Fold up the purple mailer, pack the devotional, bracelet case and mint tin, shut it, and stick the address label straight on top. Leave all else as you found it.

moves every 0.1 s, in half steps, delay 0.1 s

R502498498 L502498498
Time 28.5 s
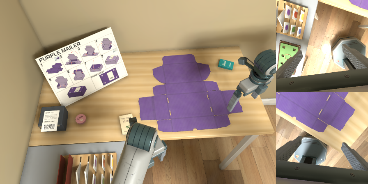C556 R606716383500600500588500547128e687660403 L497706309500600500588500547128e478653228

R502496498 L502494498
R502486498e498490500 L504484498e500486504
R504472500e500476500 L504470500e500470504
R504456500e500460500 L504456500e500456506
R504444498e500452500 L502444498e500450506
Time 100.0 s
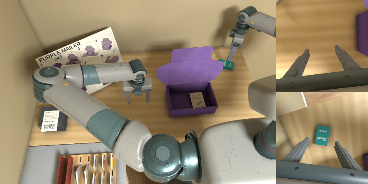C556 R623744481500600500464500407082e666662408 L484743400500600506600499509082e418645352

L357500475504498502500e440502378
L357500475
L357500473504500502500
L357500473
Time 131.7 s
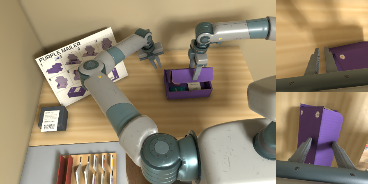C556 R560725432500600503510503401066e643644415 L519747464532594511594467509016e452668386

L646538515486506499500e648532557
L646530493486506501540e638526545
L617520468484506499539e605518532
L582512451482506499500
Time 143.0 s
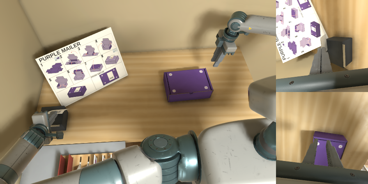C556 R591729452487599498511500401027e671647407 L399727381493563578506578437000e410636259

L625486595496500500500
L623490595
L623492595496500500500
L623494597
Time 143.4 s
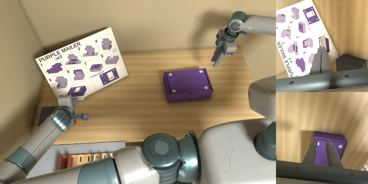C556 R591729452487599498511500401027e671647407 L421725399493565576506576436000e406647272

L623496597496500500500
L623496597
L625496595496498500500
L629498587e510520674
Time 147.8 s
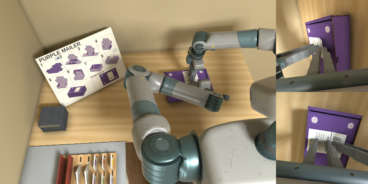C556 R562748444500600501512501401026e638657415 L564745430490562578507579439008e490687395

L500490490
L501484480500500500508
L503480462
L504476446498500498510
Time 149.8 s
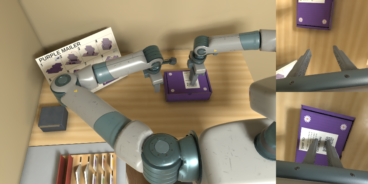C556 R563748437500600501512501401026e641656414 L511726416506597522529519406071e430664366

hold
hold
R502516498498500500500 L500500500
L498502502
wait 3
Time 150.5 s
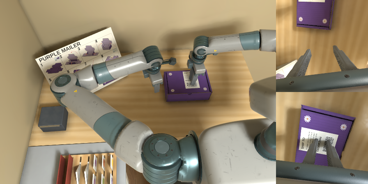C556 R563748437500600501512501401026e641656414 L510726417506597522529519406071e430665366

R504482498e498482502
R512452496498498500500e514464501
R538430495502492502500
R568426491504484504512
R597438486506476506500
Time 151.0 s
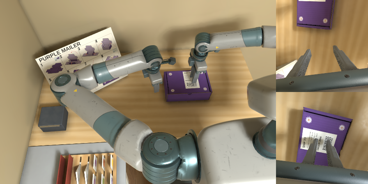C556 R565742437500600501514501401027e644651414 L510727417506597522529519406071e429665366

R611446486506472506524
R617452486506470506500
R617452488506470506514
R617452486506472506500
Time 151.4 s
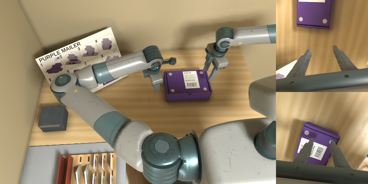C556 R586731435495600505531506405064e672644407 L511726417506597522529519406071e429665366

R611454486506474506514e616476438
R576468489504482504500
hold
R508496498
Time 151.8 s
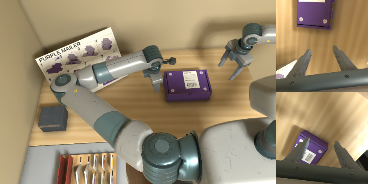C556 R603724433490599508545512411080e688641398 L511726417506597522529519406071e429664366

hold
hold
hold
R500498496
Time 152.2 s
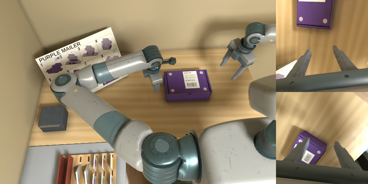C556 R603724433490599507545511411080e688640398 L510727417506597522529519406071e430664366

hold
hold
hold
hold
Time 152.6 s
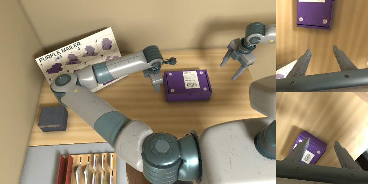C556 R603724433490599507545511411080e688640398 L511726417506597522529519406071e430664366

hold
hold
hold
hold
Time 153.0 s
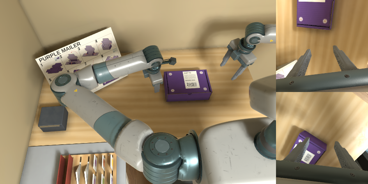C556 R603724433490599507545511411080e688640398 L511726417506597522529519406071e430664366

hold
hold
hold
hold
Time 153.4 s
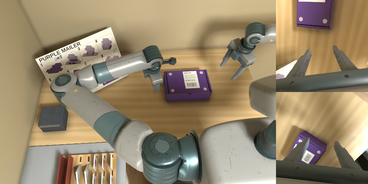C556 R603724433490599507545511411080e688640398 L511726417506597522529519406071e430664366

done
